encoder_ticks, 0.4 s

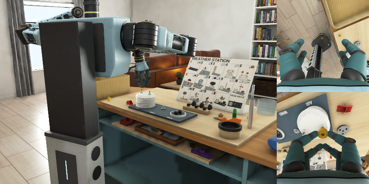R joints 77 23 -87 106 -111 96 -155, 432 -44 1005, 14 -11 -98, 56 83 -1, 20, tips 19 -18 131, 19 18 131, -19 6 127, -19 -7 127. L joints 98 83 -73 119 -77 111 -5, 369 356 1187, 0 0 -100, 73 -68 0, 94, tips 19 55 131, 19 -55 131, -19 -55 131, -19 55 131. Torso joints 788. Base. Camera -804 -669 1292, 86 46 -23, 47 -88 -2
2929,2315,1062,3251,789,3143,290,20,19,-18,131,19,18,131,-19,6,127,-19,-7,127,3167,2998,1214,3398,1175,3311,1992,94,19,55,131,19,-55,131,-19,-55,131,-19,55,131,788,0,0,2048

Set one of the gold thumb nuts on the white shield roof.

2926,2317,1061,3252,787,3135,283,4,19,-8,127,20,1,124,-19,2,125,-19,-4,126,3166,2998,1214,3398,1175,3310,1991,95,19,56,131,19,-55,130,-19,-55,131,-19,55,131,788,0,0,2048
